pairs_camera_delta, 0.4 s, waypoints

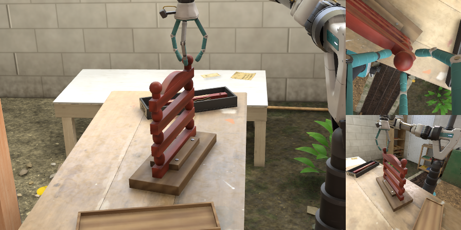R 52 -193 1901, 4 92 39, 22 -38 90, 54, tips 0 -33 199, 29 17 200, -29 17 199. Base. Camera 1612, -4 -92 -39

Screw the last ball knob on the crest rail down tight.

position x=+1 y=+0 z=-2 rotation rx=-2.0 ry=-47.0 rz=-19.7 grip=-1 thumb thumb_x=+0 thumb_y=+0 thumb_z=+0 index index_x=+0 index_y=+0 index_z=+0 middle middle_x=+0 middle_y=+0 middle_z=+0 | base forward=+0 left=+0 turn_left=+0.0
